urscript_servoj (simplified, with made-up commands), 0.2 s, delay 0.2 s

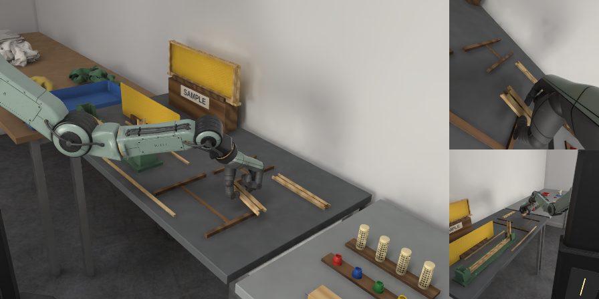R joints -38 45 55 18 -67 -45, 644 516 60, 16 -4 -99, 22 98 -1, 14, tips 23 33 129, 24 78 131, 8 54 76, -14 51 68. Torso joints 673. Base. Camera 1278 -399 779, -55 70 -46, 77 63 4
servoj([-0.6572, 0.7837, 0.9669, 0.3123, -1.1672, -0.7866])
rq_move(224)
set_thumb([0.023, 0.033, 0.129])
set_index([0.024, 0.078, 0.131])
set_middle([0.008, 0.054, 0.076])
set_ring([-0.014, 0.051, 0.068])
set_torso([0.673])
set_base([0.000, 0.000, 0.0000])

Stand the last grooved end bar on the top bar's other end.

servoj([-0.7532, 0.6889, 1.2338, 0.3601, -1.3989, -0.5692])
rq_move(255)
set_thumb([0.023, 0.045, 0.124])
set_index([0.025, 0.064, 0.125])
set_ring([-0.014, 0.051, 0.067])
set_base([0.000, 0.000, -0.0002])
